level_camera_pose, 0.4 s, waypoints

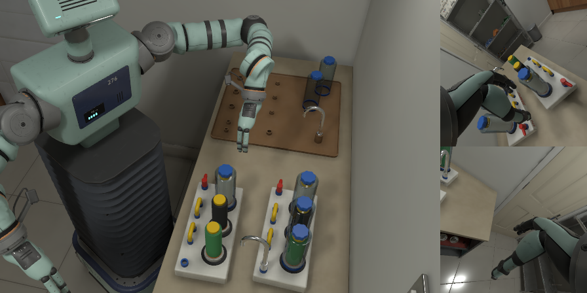R -326 779 356, 0 100 0, 74 0 -67, 81, tips 13 -10 103, 18 89 104, 3 90 105. L 63 855 798, 1 100 0, 19 0 98, 55, tips 14 -6 105, 18 -73 106, 3 -73 105. Base. Camera 1906, 0 74 67, 100 0 0
R419695339500600500574500433081t500500500i500500500m500500500 L516714450501600500519500598055t500500500i500500500m500500500 B500500500

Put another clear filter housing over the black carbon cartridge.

L527714466500600500476500597054t499500500
